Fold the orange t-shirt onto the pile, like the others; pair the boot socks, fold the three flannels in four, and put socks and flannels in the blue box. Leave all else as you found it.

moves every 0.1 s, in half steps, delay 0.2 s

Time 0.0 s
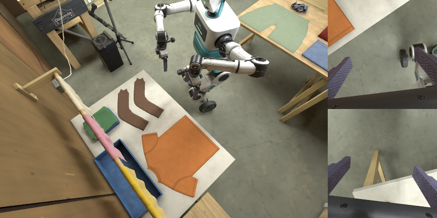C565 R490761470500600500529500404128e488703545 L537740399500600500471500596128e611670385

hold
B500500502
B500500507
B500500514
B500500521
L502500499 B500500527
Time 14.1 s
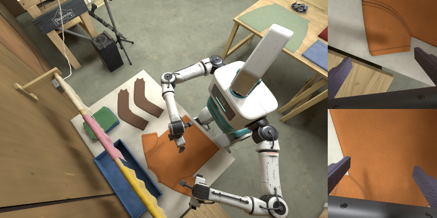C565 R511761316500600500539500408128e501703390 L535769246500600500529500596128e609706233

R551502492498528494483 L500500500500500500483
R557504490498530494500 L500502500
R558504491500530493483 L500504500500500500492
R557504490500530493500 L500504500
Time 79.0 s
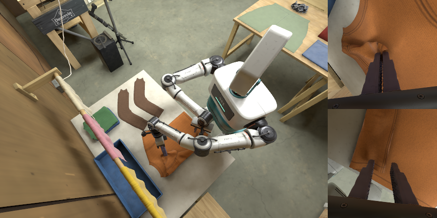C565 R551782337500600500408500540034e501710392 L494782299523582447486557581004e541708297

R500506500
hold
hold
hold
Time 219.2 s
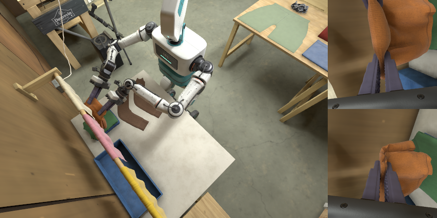C565 R375732369448541425529591530009e402731489 L394731351425541448530591529009e510715349

R457510472485502514500 L457510472486502515500
R459510471487502512500 L459508471488502511500e487508512
R463508470490500510500 L460508470492500509500e484502515
R461508471493500508500 L462506469493500508500
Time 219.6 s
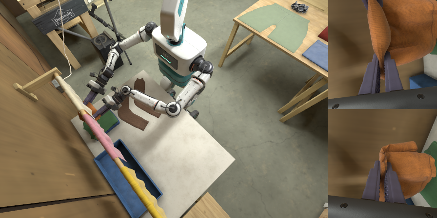C565 R366734364444529422520596521009e404736488 L385734346421528446521596520009e507720352

R462510469495500506500 L462510469493500508500
R462510469495500506500 L463510467493500508500
R466508471495500506500 L464508472495500506500
R470506477494500505500 L469508475495500504500
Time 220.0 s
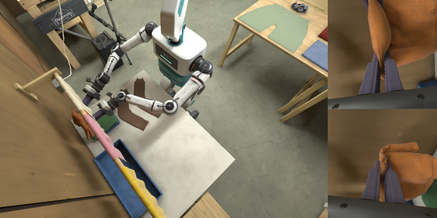C565 R357736357442521421514598515008e405738483 L376736339419521444515598514009e503721356

R478504484 L480506483497500502500
R487504490497500502500 L490504490
L495500496500500503500
hold
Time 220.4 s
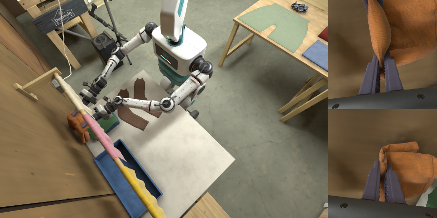C565 R351738352442516420511599512008e407739478 L369738333419516444512599511009e499722361

hold
hold
hold
hold
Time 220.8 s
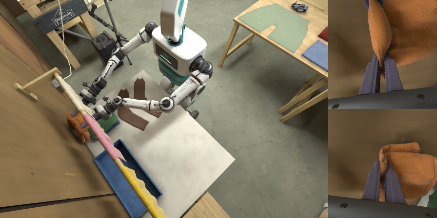C565 R350738352442515420511599511008e407739477 L369738333419516444512599511009e498723361

L502498499
R501498502
hold
hold
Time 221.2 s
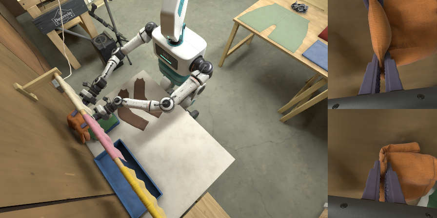C565 R350738352442515420511599511008e407739477 L369738333419516444512599511009e498723361

hold
hold
hold
hold
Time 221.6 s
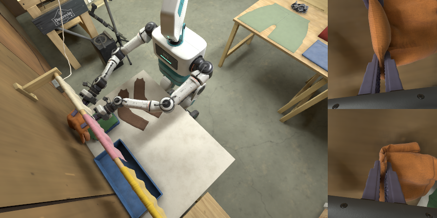C565 R350738352442515420511599511008e407739478 L369737333419516444512599511009e498723361

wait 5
R494502495 L496502495
R489508488 L490506490
R484516482 L482516483497502500500
R480522480 L481524482
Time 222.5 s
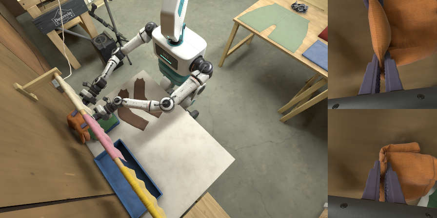C565 R350738351442515420511599511008e407739477 L369738332419516444512599511009e498723362

R489526488502502499500 L490528490500500500500
R500530500 L501530502502500499500
R511532512502500499500 L511532512503500498500
R516534518503500498500 L518534514502500496500
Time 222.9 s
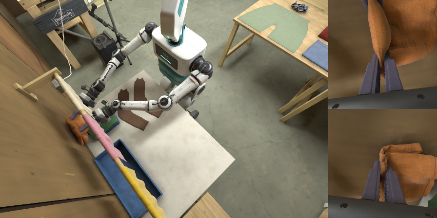C565 R347742348442516420511599512008e409739473 L365742329418516444512599510009e495724365

R517534520505500496500 L519532518502500496500
R519532518505500496500 L519532518505500496500
R520532520504500495500 L519532518505500496500
R520530520504500495500 L520530517504500495500e512506489
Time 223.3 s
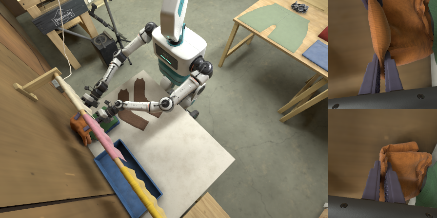C565 R349749350442519421513598514008e410743476 L368749332419518445514598512009e498728364

R520528520505500496500 L522530519504500495500
R522528519505498496500 L521528522505500496500
R523530520504500495500 L523528520505498496500
R521526522504500495500 L523526520504500495500
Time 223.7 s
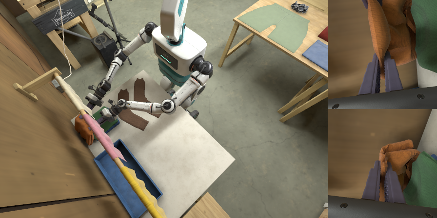C565 R354756355442524422517597518008e410746481 L373756336420524446518597515009e501730361

R521524522505500496500 L521526522505500494500
R522524523506500495500 L523524520506500495500
R525526524505500494500 L524524522505500496500
R524524522504500495500 L524524525504500495500
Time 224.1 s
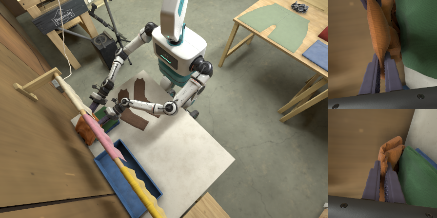C565 R359762360443529423520596521008e411748486 L378762341421529446522596519009e504733360

R524522525505500496500 L525522524504500495500
R525520524505500496500 L525520524504500495500
R525520524506500495500 L525520524505500494500
R525520524505500494500 L525520524506500495500e505502494
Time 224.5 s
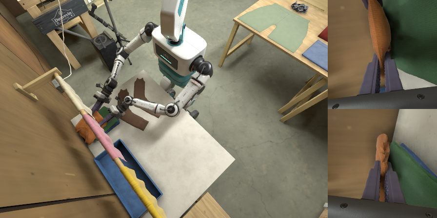C565 R364767365445533424524594524008e411750491 L383767346422533447525594522009e507735358

R526518525504500495500 L525518524505500496500
R525518526505500496500e496498525 L525516526504500495500
R522512523505498496500e497494522 L524514525504500495500
R520510520504498495500e499498518 L520512520505500496500
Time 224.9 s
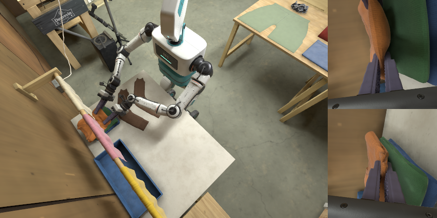C565 R370772371446538425527592528008e412752496 L389771352423538449528592526009e509737357

R518510514502500496500e501502512 L515508514
R510508510 L512508509
hold
R501504502
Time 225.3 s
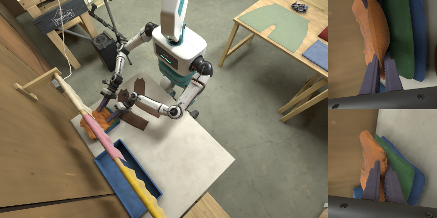C565 R374774375447541426529591529008e411752500 L393774356424541450530591528009e511738356

hold
hold
hold
R500502497502498499500 L500500500502498499500
R502502496 L503502500502496499500
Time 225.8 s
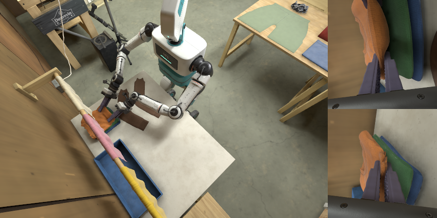C565 R375774376447542426529591530008e411752501 L394774357424541450531591528009e511738356

R504504495502496499500 L504502499500494500500
R502504493500494500510 L504502499500494500510
R501500494500494500500 L502500499502496499500
R499498496500496500516 L499496498502496499516
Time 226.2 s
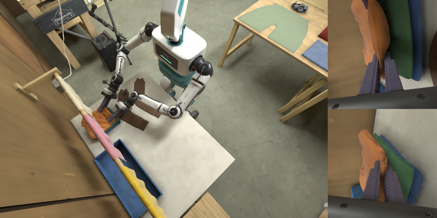C565 R375775375449542425529590531008e411751500 L395775357426541447530591530009e511739357

R496494495 L498492497
R498496497502500499511 L495490496500500500519
R498498497 L498496497
R498498497
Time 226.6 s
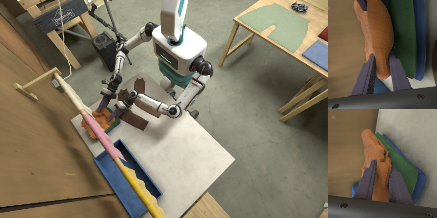C565 R375773374450542424528591532028e410750500 L394773356427542446529590531028e510738357

hold
hold
R501500502 L501500502
R502502503 L502500503
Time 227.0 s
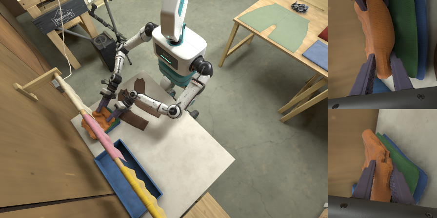C565 R375773374450542424528590532028e410749500 L394773356427542446530590531028e510738357

R506502508 L506500505
R510502513 L512502509
R512502519 L517502512
R513502520 L520500513
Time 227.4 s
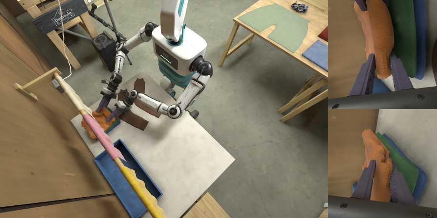C565 R375773374450542424528591532028e410750501 L395772357427542446530590531028e510738357

R514502522 L522500516
R518502524 L523500518
R518502527 L524500519
R519504528 L527502520
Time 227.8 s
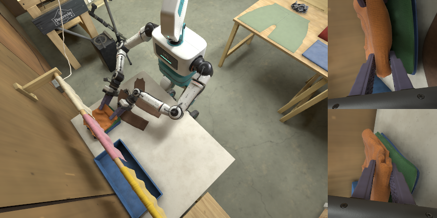C565 R379773379450542424528591532028e410750505 L400773360427542447530590531028e512739356

R519504528 L529502519
R519502528 L529500519
R519500528502500499500 L527498520e506500495
R519496528503500498505 L529494519503500498504
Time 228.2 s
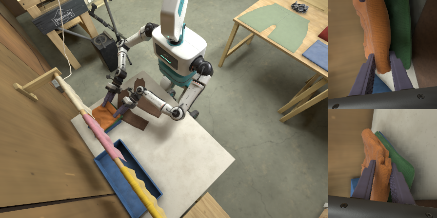C565 R383773385450542424528591532028e411750511 L405773364427542446530590531028e514741355

R520482530505500496500 L533480518504500495500
R521466532505500494506 L538466517505500494506
R516462528505500494500 L531466515506498495500
R512472519 L522474509505498496500
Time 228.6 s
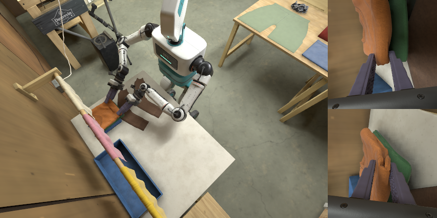C565 R387771391451545425530589534028e411748516 L412771368427544447531589532028e516741353

R507486510 L511486504
hold
L500500500
hold
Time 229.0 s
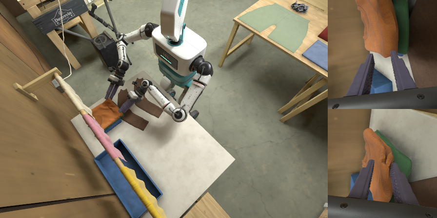C565 R390765396452548426532588536034e409744519 L417765370429548448534587535034e517739352

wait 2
R500500500502500499500
L501500502
R504500505 L505500504
R508500511500500500505 L509498508500500500505
R516500521 L515498514
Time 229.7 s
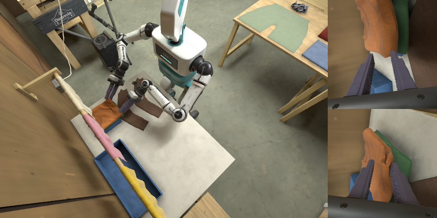C565 R390765396453549427533587537034e409744519 L417765370429548448533587535034e517739352

R519500526500500500509 L520498517500500500509
R519500526 L520498517
R516500518500500500510 L514500512500500500508
R509500508 L506502508500502500500
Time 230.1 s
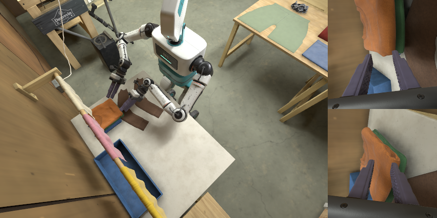C565 R393765400453549427533587537041e410743522 L420764373429548448533587535043e518740352

R506502501498502501511 L498502507500502500511
R505502496498504501500 L488504507500504500500
R504504492498504501509 L482506509498506501509
R504504489498504501500 L480508507
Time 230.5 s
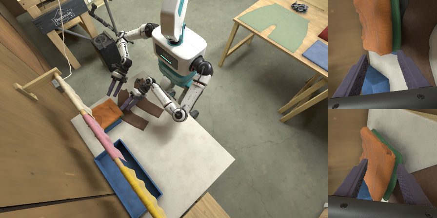C565 R395765402452548427532587536060e411743524 L422765375429548449534588535060e518740352

R502508489498504501505 L482510506498504501505
R499514488500502500500 L485516504e496498501
R499520488500500500503 L487520500500502500503
R496524488 L489522498
